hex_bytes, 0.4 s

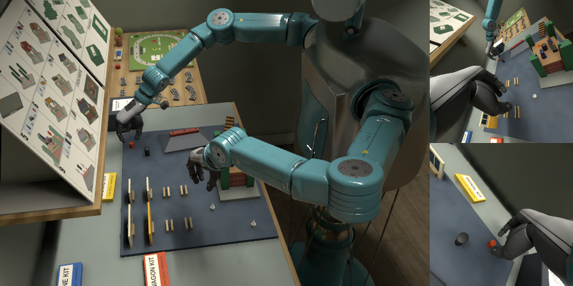R -288 865 1198, -3 100 -1, -92 -3 -40, 16, tips 15 25 124, 15 69 125, 6 43 74. L -31 752 848, -4 100 5, 62 6 -78, 25, tips 15 -27 124, 22 -67 125, 5 -67 126. Base. Camera 915, 0 60 80, 100 1 0

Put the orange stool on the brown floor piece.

7F47ED8CC80281E7E5DA280B81C8008027EA800800800800800800800800800800BCB800800800800800800800800800800800800
